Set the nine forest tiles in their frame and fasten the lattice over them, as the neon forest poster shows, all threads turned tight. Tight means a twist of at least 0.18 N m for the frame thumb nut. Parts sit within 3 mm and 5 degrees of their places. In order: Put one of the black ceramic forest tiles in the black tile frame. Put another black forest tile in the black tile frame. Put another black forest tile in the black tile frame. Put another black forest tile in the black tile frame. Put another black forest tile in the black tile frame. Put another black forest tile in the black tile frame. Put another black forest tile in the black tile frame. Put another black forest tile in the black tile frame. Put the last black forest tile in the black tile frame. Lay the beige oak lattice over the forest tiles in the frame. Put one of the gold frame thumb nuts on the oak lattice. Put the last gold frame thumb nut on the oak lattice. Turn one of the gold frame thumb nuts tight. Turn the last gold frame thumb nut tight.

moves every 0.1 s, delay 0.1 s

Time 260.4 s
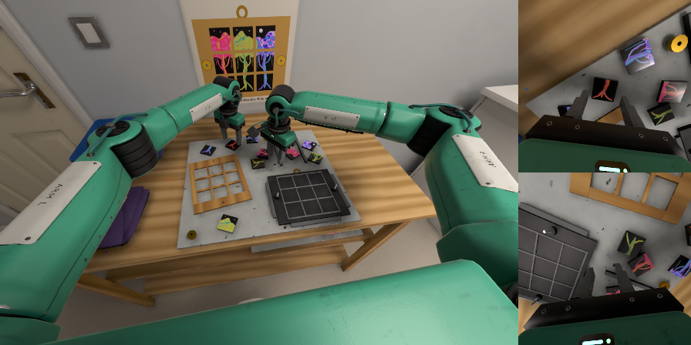C549 R512624373501600500432500573039e597568337 L467631408499600500586501449060e428569324 E490549

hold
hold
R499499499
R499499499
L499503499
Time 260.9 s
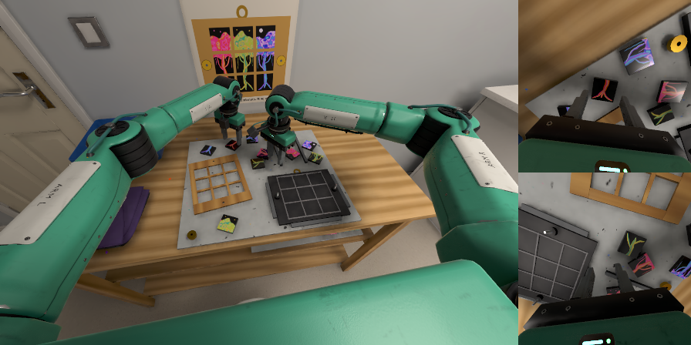C549 R512624373500600499432501573039e597569337 L468631408499600500586501449060e428569323 E490549

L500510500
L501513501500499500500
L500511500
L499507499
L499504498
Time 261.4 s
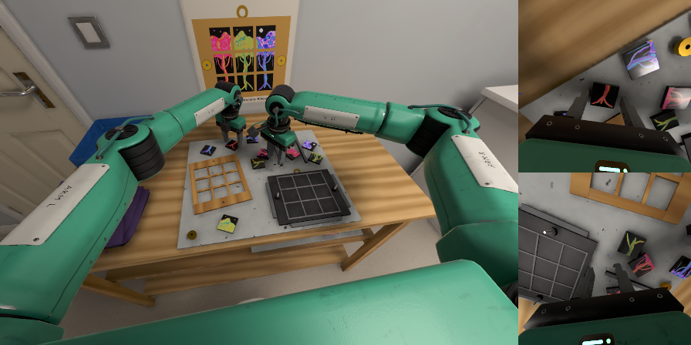C549 R512624373500600499432501573039e598569337 L468636409499600500587501450060e431572323 E490549

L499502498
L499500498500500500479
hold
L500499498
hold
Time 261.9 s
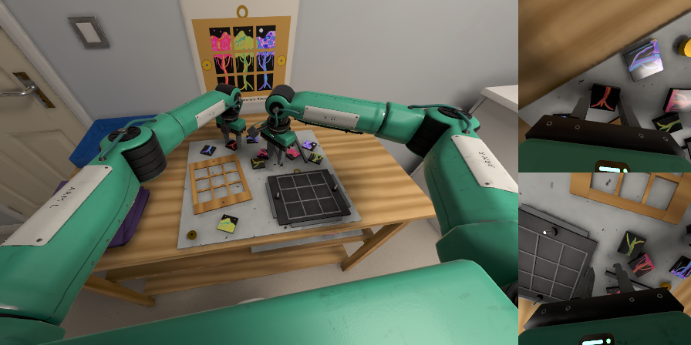C549 R512624373500600499432501573039e598569337 L468637409499600500587501450049e432572323 E490549

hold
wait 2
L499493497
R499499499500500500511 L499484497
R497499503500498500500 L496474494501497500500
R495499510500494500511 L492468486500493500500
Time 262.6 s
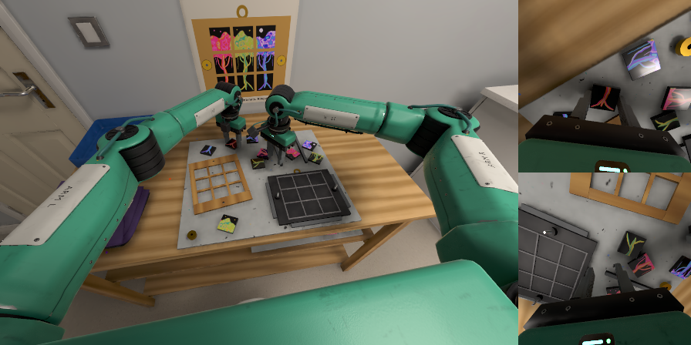C549 R512624373500600499432501573049e598569337 L468635409499600500587501450049e431571323 E490549

R491499520501489500500 L486472477500487500500
R487499528501484500500 L482483468500481500500
R485502533500482500500 L478493460500476500500
R485505534500482500500 L477497455500474500500
R488509528501485500500 L478498456499474500500
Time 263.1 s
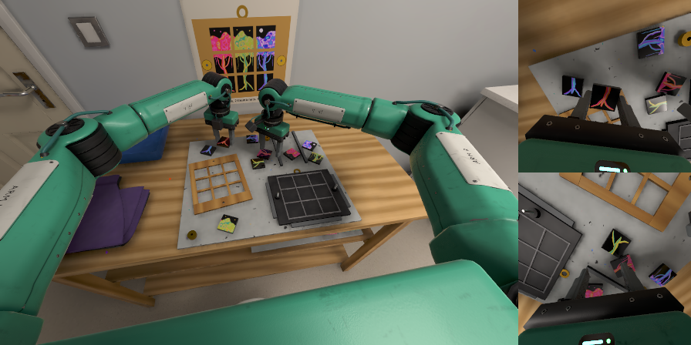C549 R507625385501600499417501556060e589568340 L461624396499600501597501476049e407566320 E490549

R491512520501489500500 L479498459499476500500
R495511511501493500500 L483499466499480500500
R498505504 L488500475499486500500
L494500486499492500500
L498499494
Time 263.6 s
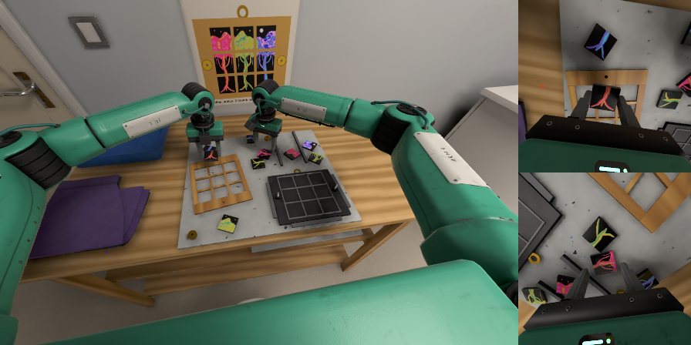C549 R504630395501600499409501540060e580570342 L452624377499600500599501514049e387567311 E490549

L499499498500499500500
hold
hold
hold
R501507499500498500500
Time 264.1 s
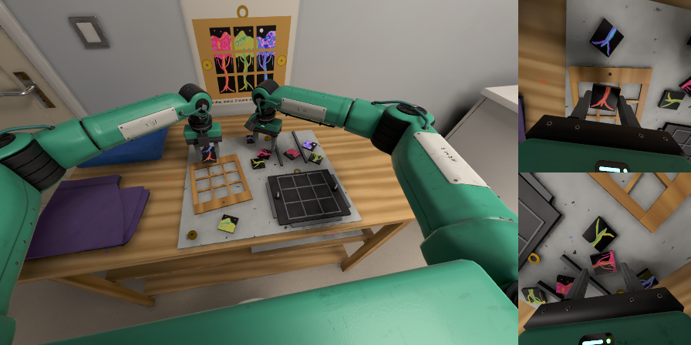C549 R503630395501600499409501541060e580570342 L452624376499600500599501517049e386567311 E490549

R502515498500496500500
R501516498500496500500
R501512499
R500508499
R500505498
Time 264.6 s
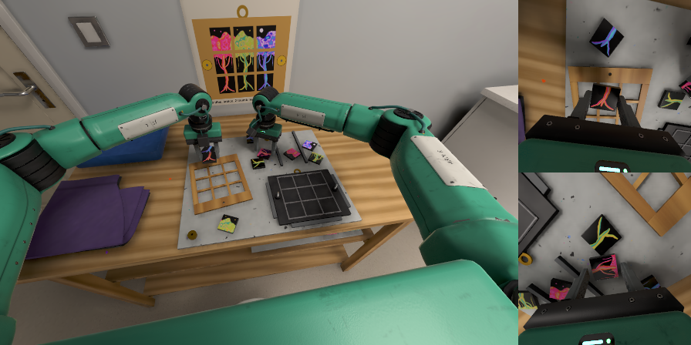C549 R504637395501600499407501536060e580574342 L452624376499600500599501517049e386567311 E490549

hold
R500500499500500500480
hold
hold
hold
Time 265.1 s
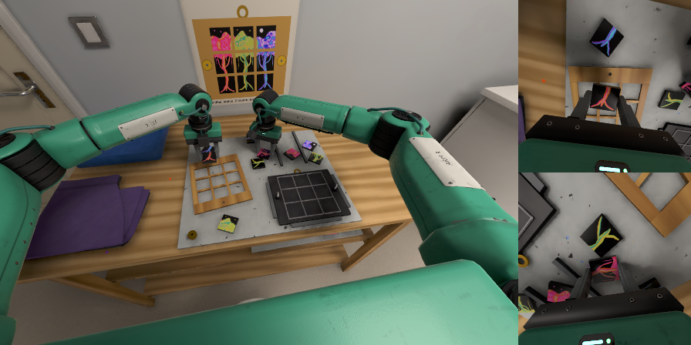C549 R504638395501600499407501536049e580574342 L452624376499600500599501517049e386567311 E490549

R500497499
R500490499
R501480497
R504471489500505500500
R508468480500511500500
R514476467500518500500
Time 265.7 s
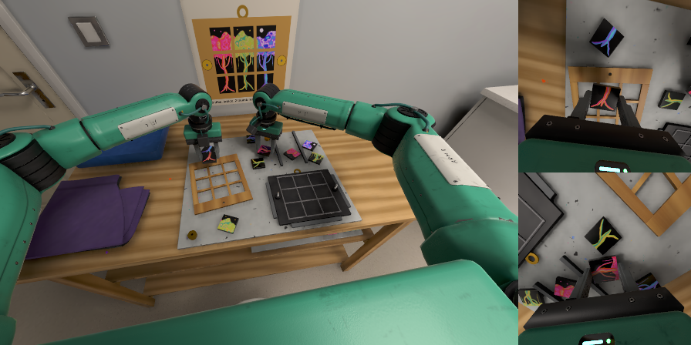C549 R505631393501600499408501539049e582571342 L452624376499600500599501517049e386567310 E490549

R518488456500524500500
R521496448499528500500 L501499499
R522498444498531500500
R522499443499532500500
R521500444499531499500
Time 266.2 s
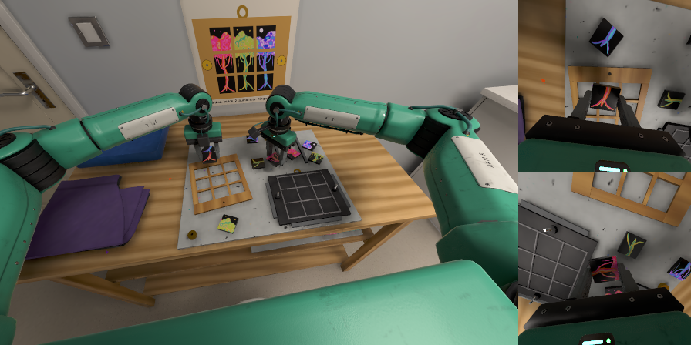C549 R514624371500600500434500575049e600569336 L452624376499600500599501517049e386567311 E490549

R520501447499529499500e529500484
R518502453499526500500
R513507464499520500500
R509512475499514500500
R504509487499507500500
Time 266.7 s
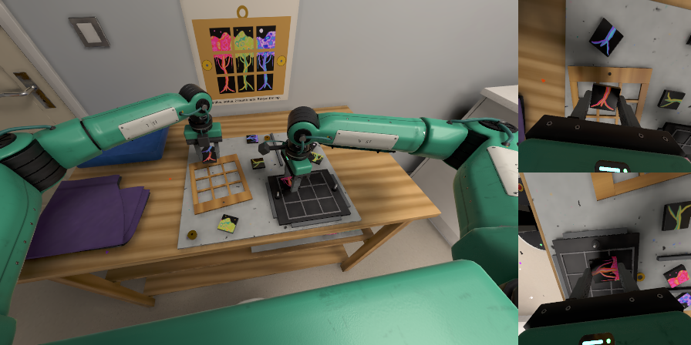C549 R523626346500600500477500597049e615570328 L452624376499600500599501517049e386567311 E490549

R501503495
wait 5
R499499499
hold
hold
hold
R499506501
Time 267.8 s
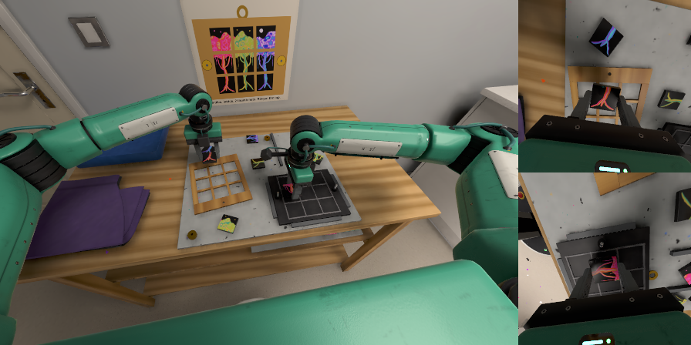C549 R525628343500600499483501599049e616572326 L452624376499600500599501517049e386567311 E490549

R497513502500501500500
R497514501
R499511500
R500506499
R500503499
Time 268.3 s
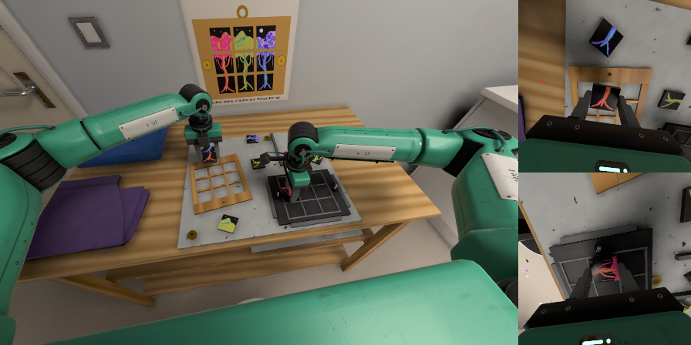C549 R524634343500600499484501599049e615575326 L452624376499600500599501517049e386567311 E490549

R501501498
R503501497
R502502498
R500501499500500499510
R499501500500500499506
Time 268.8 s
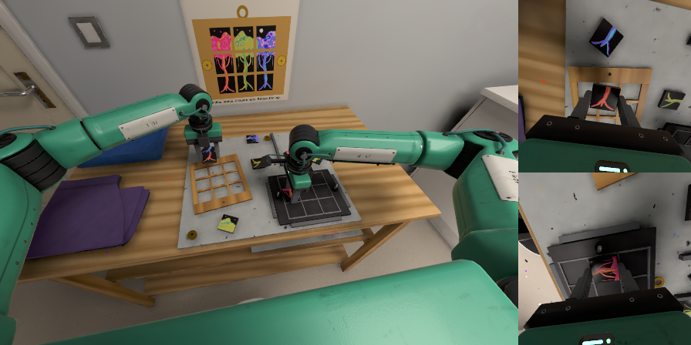C549 R525635343500600499484501599049e616575326 L452624376499600500599501517049e386567311 E490549

hold
hold
hold
hold
R499496499
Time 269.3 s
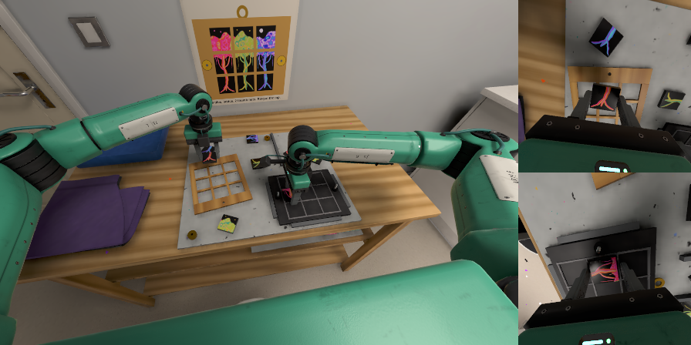C549 R524636343500600499484501599058e615575326 L452624376499600500599501517049e386567311 E490549

R499484498
R500472500
R501472508500497500500
R502480518500493500505
R504490531500488500500
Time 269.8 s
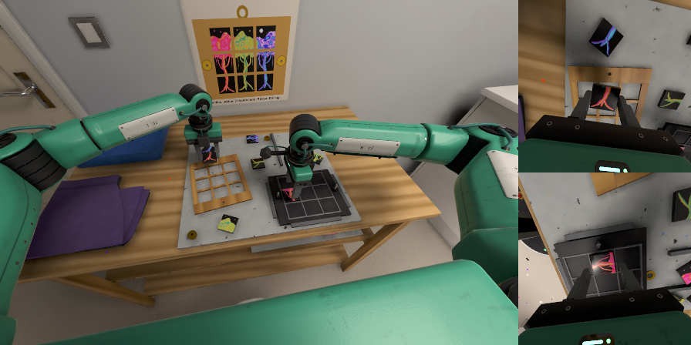C549 R524627345500600499482501598055e616572327 L452624376499600500599501517049e386567311 E490549

R505496542501485500500 L501499498
R506499549501483500500 L508499493
R506499552500481501500e489495508 L518499487
R507499554500480501500 L531499479
R507500554501480500500 L542499472
